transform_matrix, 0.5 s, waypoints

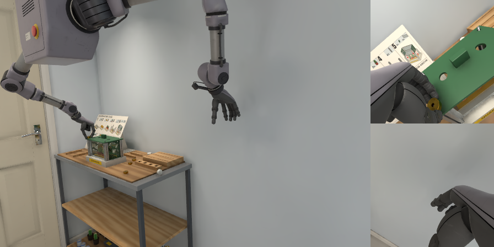R 487 -387 319, 0 0 -100, 100 0 0, 96, tips 15 -12 123, 26 105 124, 5 106 125, -16 106 122, -40 102 103. L 335 541 177, -1 0 -100, -100 4 1, 19, tips 15 -30 124, 22 -64 125, 5 -64 125, -12 -42 56, -28 -40 51. Base. Camera -370 -938 453, 74 66 -14, 66 -75 -4
right matrix: 0.000 1.000 0.000 0.487 1.000 0.000 0.001 -0.387 0.001 0.000 -1.000 0.319; gripper: 0.096; thumb: 0.015 -0.012 0.123; index: 0.026 0.105 0.124; middle: 0.005 0.106 0.125; ring: -0.016 0.106 0.122; little: -0.040 0.102 0.103
left matrix: -0.036 -0.999 -0.006 0.335 -0.999 0.036 0.003 0.541 -0.003 0.007 -1.000 0.177; gripper: 0.019; thumb: 0.015 -0.030 0.124; index: 0.022 -0.064 0.125; middle: 0.005 -0.064 0.125; ring: -0.012 -0.042 0.056; little: -0.028 -0.040 0.051
base: 0.000 0.000 0.000

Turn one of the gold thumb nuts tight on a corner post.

right matrix: 0.000 1.000 0.000 0.487 1.000 0.000 0.000 -0.386 0.000 0.000 -1.000 0.319
left matrix: -0.679 -0.734 -0.011 0.334 -0.734 0.679 0.003 0.542 0.005 0.010 -1.000 0.177; gripper: 0.004; thumb: 0.017 -0.055 0.115; index: 0.021 -0.051 0.121; middle: 0.005 -0.052 0.120; ring: -0.012 -0.043 0.056
